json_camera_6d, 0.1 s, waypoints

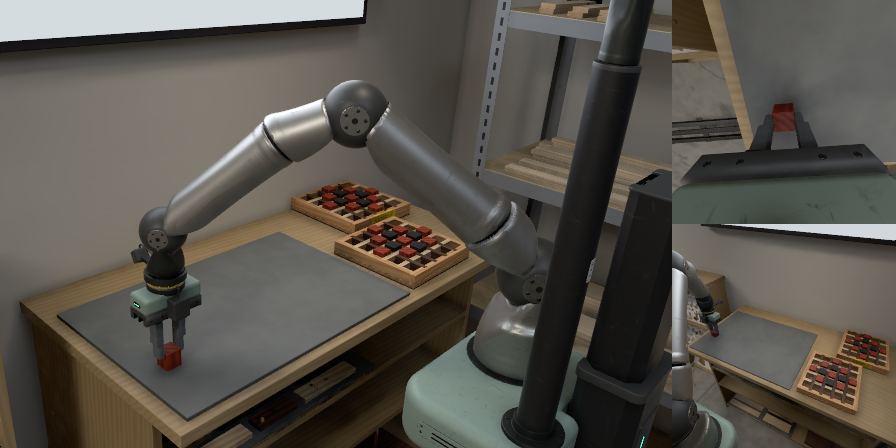R -292 214 1162, -7 91 40, 67 -26 70, 30. Camera 1530, 6 -91 -40
{"arm": {"position": [-0.292, 0.214, 1.162], "rotation": [-0.742, -0.314, 0.592, 0.667, -0.260, 0.699], "gripper": 0.030}}

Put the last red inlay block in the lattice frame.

{"arm": {"position": [-0.282, 0.167, 1.148], "rotation": [-0.743, -0.313, 0.591, 0.666, -0.260, 0.699], "gripper": 0.000}}
